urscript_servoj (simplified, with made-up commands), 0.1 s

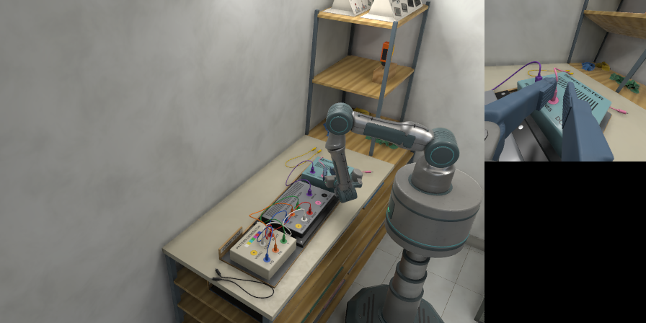R joints -2 73 124 -113 87 17, 460 -210 131, 40 -90 -17, -92 -40 -2, 17. Torso joints 338. Base. Camera 348 1556 1325, 26 -79 -55, -95 -30 -2
servoj([-0.0393, 1.2764, 2.1616, -1.9792, 1.5165, 0.3017])
rq_move(208)
set_torso([0.338])
set_base([0.000, 0.000, 0.0000])

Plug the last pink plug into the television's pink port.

servoj([-0.0699, 1.1596, 2.0895, -1.6845, 1.3336, 0.1884])
set_base([0.000, 0.000, -0.0001])
